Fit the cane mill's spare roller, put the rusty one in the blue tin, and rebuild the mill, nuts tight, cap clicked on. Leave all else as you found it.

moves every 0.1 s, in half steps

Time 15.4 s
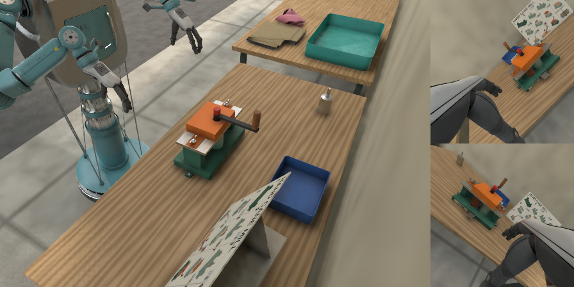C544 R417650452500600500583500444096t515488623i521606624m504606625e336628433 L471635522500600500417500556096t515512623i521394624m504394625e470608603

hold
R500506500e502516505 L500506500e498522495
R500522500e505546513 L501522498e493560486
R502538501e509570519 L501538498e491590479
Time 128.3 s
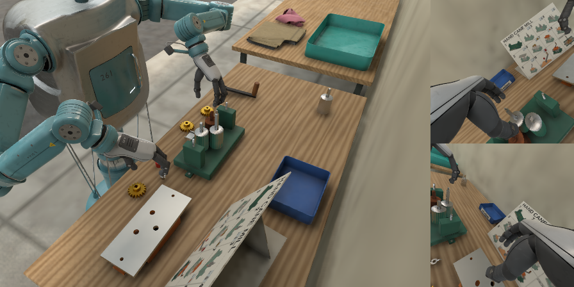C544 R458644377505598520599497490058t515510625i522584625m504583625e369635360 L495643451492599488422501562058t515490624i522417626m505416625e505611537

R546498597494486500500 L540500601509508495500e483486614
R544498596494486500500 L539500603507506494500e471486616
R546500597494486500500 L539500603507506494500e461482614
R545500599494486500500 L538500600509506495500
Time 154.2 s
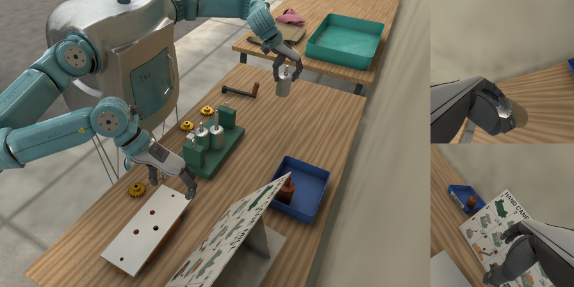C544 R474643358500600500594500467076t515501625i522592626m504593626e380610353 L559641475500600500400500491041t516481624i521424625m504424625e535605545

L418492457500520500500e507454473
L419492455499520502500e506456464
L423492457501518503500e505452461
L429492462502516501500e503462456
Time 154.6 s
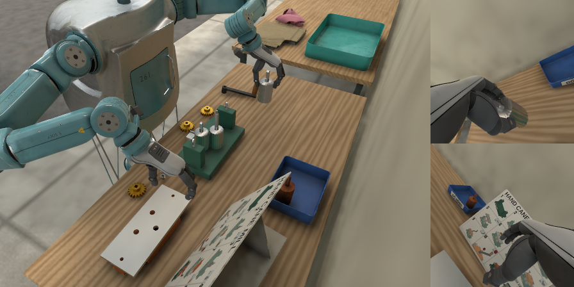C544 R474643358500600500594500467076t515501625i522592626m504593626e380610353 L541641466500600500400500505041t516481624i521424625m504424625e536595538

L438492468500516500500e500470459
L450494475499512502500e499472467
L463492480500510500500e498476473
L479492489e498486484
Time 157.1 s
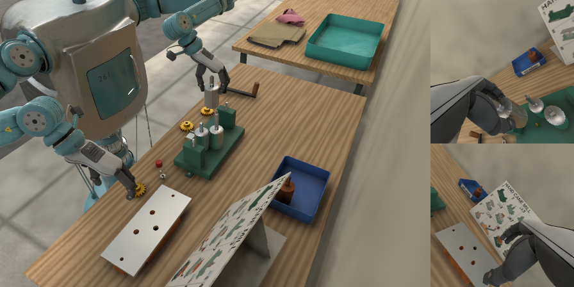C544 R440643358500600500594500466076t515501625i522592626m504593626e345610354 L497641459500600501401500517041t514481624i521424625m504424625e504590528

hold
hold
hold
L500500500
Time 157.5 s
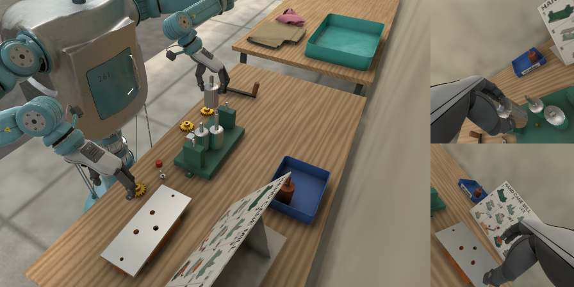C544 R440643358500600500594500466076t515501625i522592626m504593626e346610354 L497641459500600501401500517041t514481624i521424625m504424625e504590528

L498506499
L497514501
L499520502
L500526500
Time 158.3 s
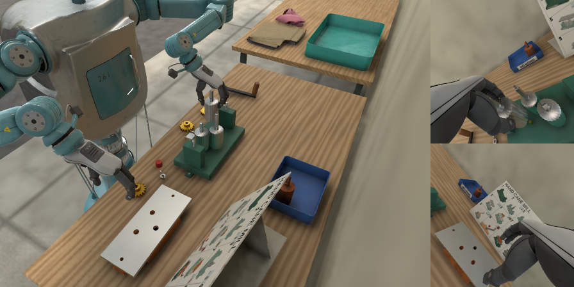C544 R439643358500600500594500466076t515501625i522592626m504593626e346610354 L497657459500600500401500516041t514481624i521424625m504424625e505599528

L498548499e500524496
L498542499e499524497
L500536500e499520497
L500530500e499516497
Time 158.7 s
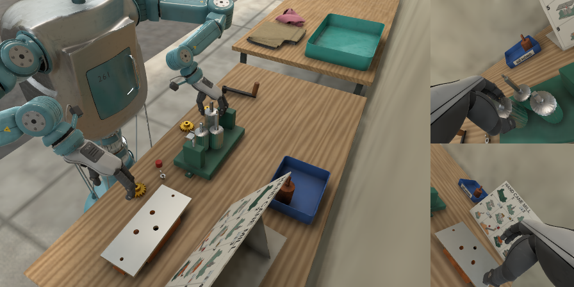C544 R439643358500600500594500466076t515501625i522592626m504593626e346610354 L497668459500600500401500516041t514481624i521424625m504424625e504605527

L498524499e499514497
L497510501e499504497
hold
L500492500
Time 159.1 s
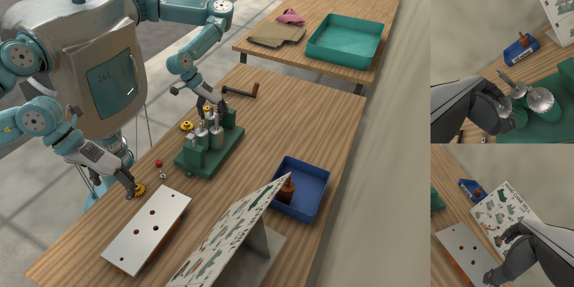C544 R439643358500600500594500466076t515501625i522592626m504593626e346610354 L496671459500600500401500516041t514481624i521424625m504424625e504607526

Lt505461486
hold
hold
R500500500
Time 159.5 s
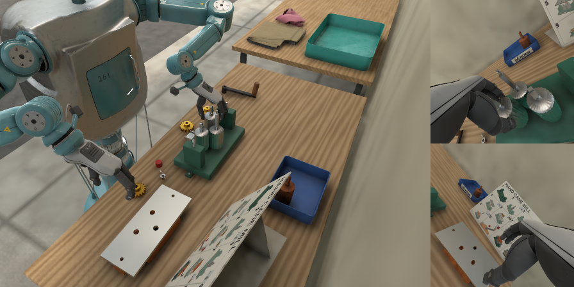C544 R439643358500600500594500466076t515501625i522592626m504593626e346610354 L497671459500600500401500516041t515481624i521424625m504424625e504607526

R502500501 L500492500
hold
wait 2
L500494500
L502498501
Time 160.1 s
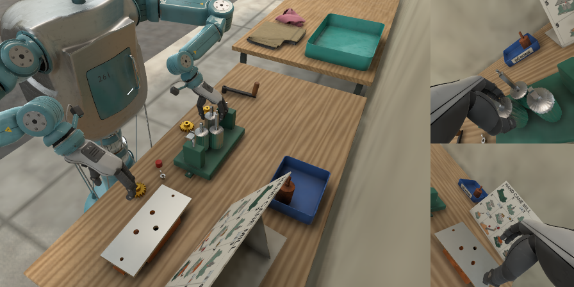C544 R440643358500600500594500466076t515501625i522592626m504593626e346610354 L497671459500600500401500516041t515481624i521424625m504424625e504607526

L502502501
L500502500
L500500500
L500500500
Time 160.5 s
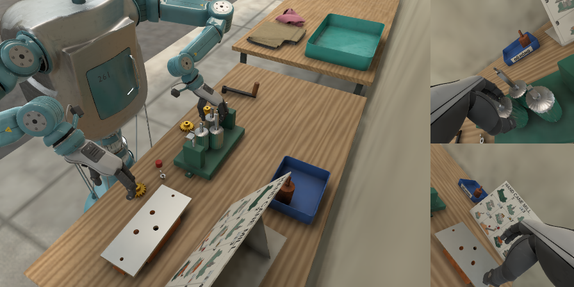C544 R440643358500600500594500466076t515501625i522592626m504593626e346610354 L497673459500600500401500516041t515481624i521424625m504425625e504608526

L500502500
L498502499
L500502500
L500502500
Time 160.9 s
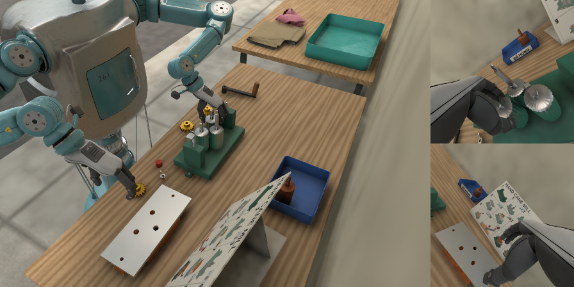C544 R440643358500600500594500466076t515501625i522592626m504593626e346610354 L497675459500600500401500516041t516481624i521424625m504425625e504609526

L500502500
L500502500
L500500500
hold
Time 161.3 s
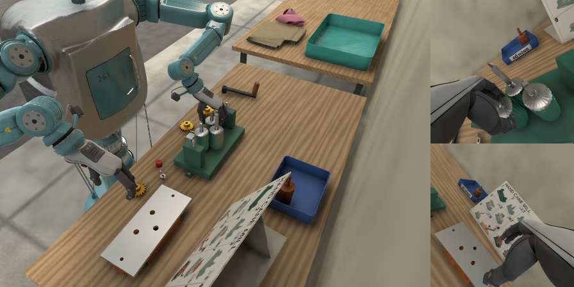C544 R440643358500600500594500466076t515501625i522592626m504593626e346610354 L497677458500600500401500516041t516481624i521424625m504425625e504610526

hold
R492502466512506496500t500504500i500495500m500495500 L500504500t501479495i499514497m501508497
R485504431524512490500t500510500i500490500m500489500 Lt499500500i500501500m500501500
R482506414529516488500t500504500i500501500m500498500 L499502502t500501500i500499500m500499500
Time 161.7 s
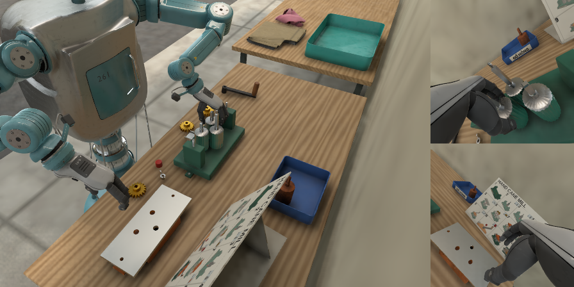C544 R438644349505599511592500460063t515507625i522585626m504585626e342605355 L497677458500600500401500516044t515483625i521423625m504424625e504611526

R483506415529518488500t500510500i499495500m500497500 Lt500501500i500498500m500498500
R485508418529518488500t500500499i500498500m500497500 Lt500501500i500498500m500498500
R483514421527518487500t500502500m500495500 Lt500501500i500497500m500497500
R485530431524516488500m500499500 L500500500t500509499i500492500m500492500
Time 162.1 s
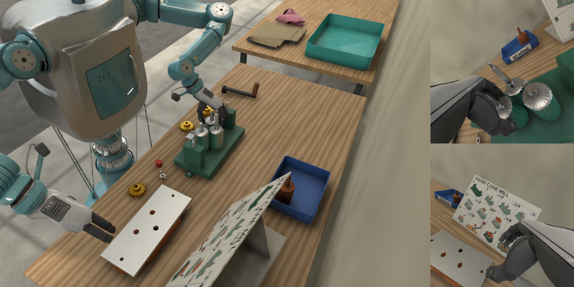C544 R435646334515595529587502450058t515510624i521584626m504583626e338599356 L497677459500600500401500516048t515485625i521421625m504422625e504611526

R489548443521512491500t501516499i499490499m500496499 L500492500t500510500i500490500m500490500
R492572462512508496500t500501500i500499500m500499500 L500458500t500507500i500494500m500494500
R495590476503504499500t500506499i500496499m500497499 L500424500i500499500e506452507
R498598490t499494500i500503500m500501500 L500402500e504442506
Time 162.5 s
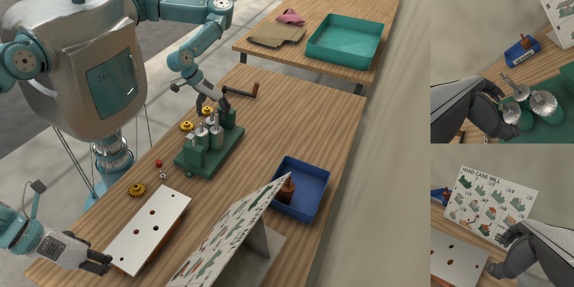C544 R433660326521590537583503445049t515516624i521580625m504581625e341607355 L497668459500600500401500516065t515493624i521412626m504413625e504606527

R499598497i500501500 L499394497e502440505
R500588500 L494400484499502502500t500499500e502444496
R499572502t500498500 L488414467494506504500e498456484
R500542500 L477448436489510506500e496478462
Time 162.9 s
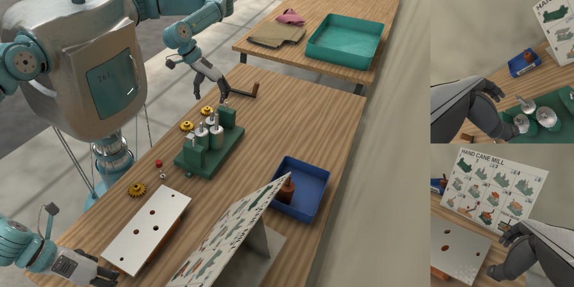C544 R433679325521590537584503445053t515513624i521581625m504582625e343617356 L496647455499600497402500518064t515493624i521413626m504413625e504594526

L467480413484512506500e494498441
L463498402480512507500e492512436
L464502400479512509500e490516440
L464502400479514509500e489518443
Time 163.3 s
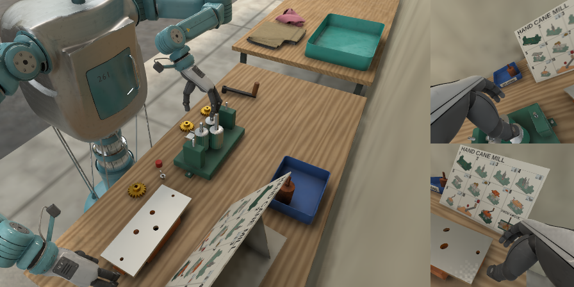C544 R433681325521591537583503445054t515513624i521581625m504582625e344618356 L488645435493599485404497527064t515493624i521413626m504413625e503595513

L464502400480514507500e485520442
L464502400478512506500e481520442
L465506401477512508500e479524446
L467520404477514508500e479534452
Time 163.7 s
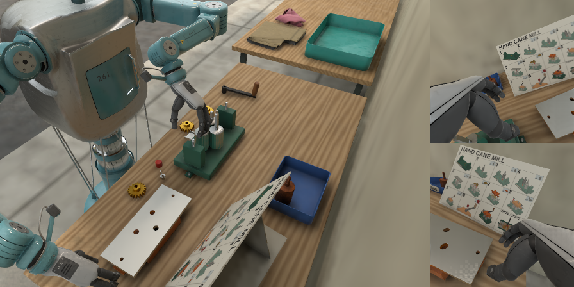C544 R433681325521591537583503445054t515513624i521581625m504582625e344618356 L480645412485595472407496537064t515493624i521413626m504413625e499599500

L470540412477514508500e478548458
L479568437485510505500e480554470
L487592464e481558477
L494606484e483560489
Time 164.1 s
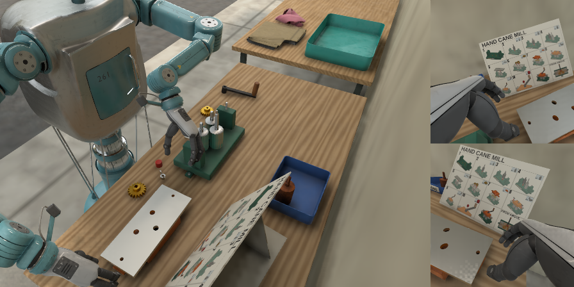C544 R433681325521591537583503445054t515513624i521581625m504582625e344618356 L474658398479591464410497544064t515493624i521413626m504413625e494610492

L498608495e486562498
L500596500e486554503
L501578503e488544502
L502544501e493524501
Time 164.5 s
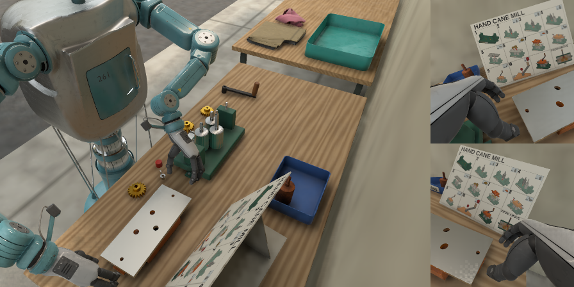C544 R433681325521591537583503445054t515513624i521581625m504582625e344618356 L474680397479591464410497544064t515493624i521413626m504413625e491621492

L500516500
hold
hold
R502524505 L497524497t500497500i500502500m500503500
